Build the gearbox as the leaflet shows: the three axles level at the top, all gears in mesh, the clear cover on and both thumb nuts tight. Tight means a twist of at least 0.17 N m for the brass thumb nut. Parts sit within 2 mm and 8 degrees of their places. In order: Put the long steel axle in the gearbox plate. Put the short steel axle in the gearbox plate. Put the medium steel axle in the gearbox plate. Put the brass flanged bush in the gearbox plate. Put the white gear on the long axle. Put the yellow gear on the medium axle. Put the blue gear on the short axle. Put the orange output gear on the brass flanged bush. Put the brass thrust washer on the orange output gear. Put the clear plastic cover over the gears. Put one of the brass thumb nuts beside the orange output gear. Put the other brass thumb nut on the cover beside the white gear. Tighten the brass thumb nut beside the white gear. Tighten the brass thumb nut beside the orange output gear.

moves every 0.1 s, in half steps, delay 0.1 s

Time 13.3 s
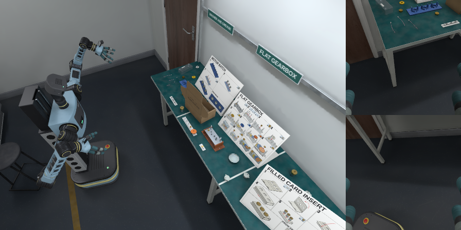C550 R369768424551564557557524422112t519434631i519566631m481566631r481434631e294790377 L361740617580560505507499400112t519566631i519434631m481434631r481566631e272767624

hold
R500496500 L498496501
R500488500e500488500 L498488501e500490500
R497476499e500476500 L500476500e500476500
R497462499e498462501 L499462498e500462500
R497450499e502452499 L499448498e500448500
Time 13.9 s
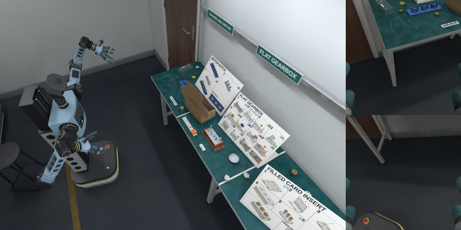C550 R369765424551564557557524422112t519434631i519566631m481566631r481434631e294788376 L361738617580560505507499400112t519566631i519434631m481434631r481566631e272764624

R500436500e506440498 L497436499e497436499
R500430500e508436498 L498430501e497430499
R500430500e506434498 L498430501e497430499
R498432501e502434499 L498432501e499432498
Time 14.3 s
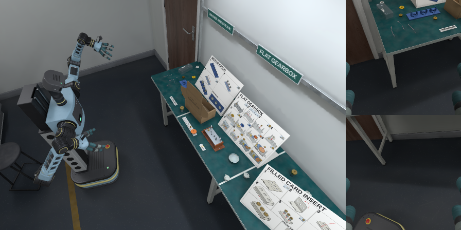C550 R369756424551564557557524422112t519434631i519566631m481566631r481434631e296778376 L361728617580560505507499400112t519566631i519434631m481434631r481566631e271754624

R498438501e500440500 L499438498e500438500
R498440501e498440501 L499440498e500440500
R500440500e498440501 L500440500e500442500
R499440498e498440501 L498440501e500440500
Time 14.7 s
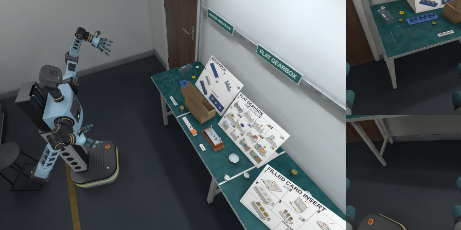C550 R369747424551564557557524422112t519434631i519566631m481566631r481434631e296771376 L361719617580560505507499400112t519566631i519434631m481434631r481566631e271746624

R499440498e498440501 L498438501e500440500
R497440499e498440501 L497438499e500440500
R498440501e500440500 L497440499e500442500
R498442501e500442500 L500442500e500444500
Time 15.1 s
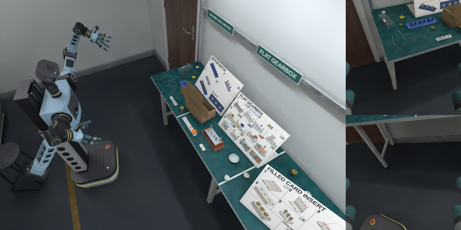C550 R369738424551564557557524422112t519434631i519566631m481566631r481434631e295761376 L361710617580560505507499400112t519566631i519434631m481434631r481566631e271737624

R498444501e500444500 L500444500e500446500
R500446500e500446500 L500446500e500448500
R499446498e500448500 L497446499e500448500
R499446498e500448500 L497446499e500448500
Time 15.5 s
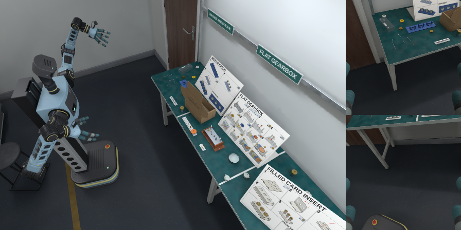C550 R369729424551564557557524422112t519434631i519566631m481566631r481434631e295753376 L361701617580560505507499400112t519566631i519434631m481434631r481566631e271728624

R497446499e500446500 L497446499e500446500
R498450501e498448501 L498450501e501450502
R498458501e490452503 L498458501e503460503
R498472501e490466503 L498470501e504474505
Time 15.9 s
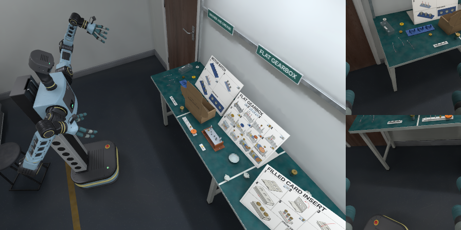C550 R369721424551564557557524422112t519434631i519566631m481566631r481434631e295744376 L361693617580560505507499400112t519566631i519434631m481434631r481566631e271720624

hold
hold
R499496498
hold
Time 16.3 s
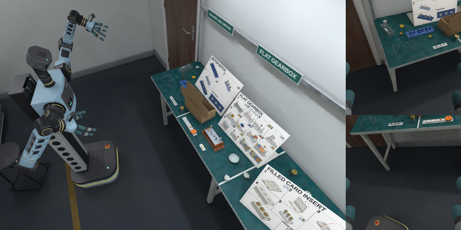C550 R369718425551564557557524422112t519434631i519566631m481566631r481434631e294740377 L361689617580560505507499400112t519566631i519434631m481434631r481566631e272717624

hold
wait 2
R501498502503500501500
R505496509506502505500
R510492520514506512500
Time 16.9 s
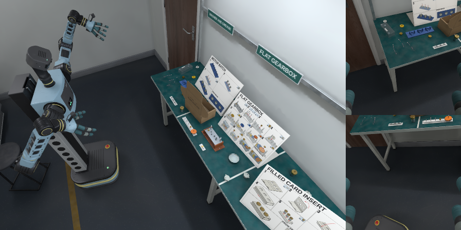C550 R369717424551564557557524422112t519434631i519566631m481566631r481434631e294740377 L361689617580560505507499400112t519566631i519434631m481434631r481566631e272717624

R519488534526510521500e510470493
R528484548537516530500
R536482562547520544500
R545480576560526557500e536450489
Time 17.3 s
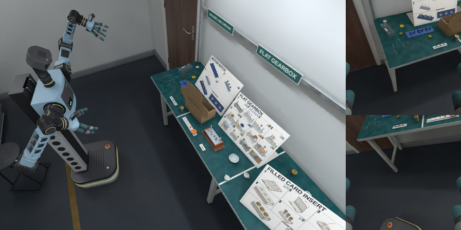C550 R372716429548563562551538423112t519434631i519566631m481566631r481434631e296736376 L361689617580560505507499400112t519566631i519434631m481434631r481566631e272717624

R554480590568530571500e549444489
R562482602580534586500e556442493 Le500502500
R570486610587540605500e568448495
R580492615595544623500e584458501
